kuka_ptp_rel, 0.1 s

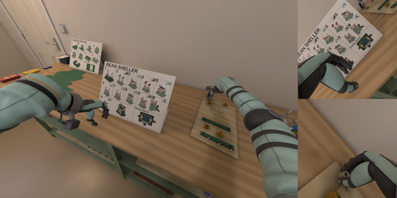R joints 65 65 -40 35 79 -63 39, 632 -628 26, 0 0 -100, 80 -60 0, 12, tips 13 26 106, 20 50 106, 6 52 106. L joints 75 56 -40 125 102 -100 69, 459 85 162, 0 0 -100, -76 65 0, 30, tips 12 -18 105, 20 -61 105, 5 -61 105. Torso joints 203. Base. Camera 175 -24 475, 75 -22 -63, -24 -97 4

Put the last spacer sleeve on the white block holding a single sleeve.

R: GRIP(0.0)
R: SET_thumb({thumb_x 0.4, thumb_y 4.2, thumb_z -1.4})
R: SET_index({index_x -0.4, index_y -1.6, index_z -0.8})
R: SET_middle({middle_x 0.0, middle_y -2.0, middle_z -0.9})
L: GRIP(29.9)
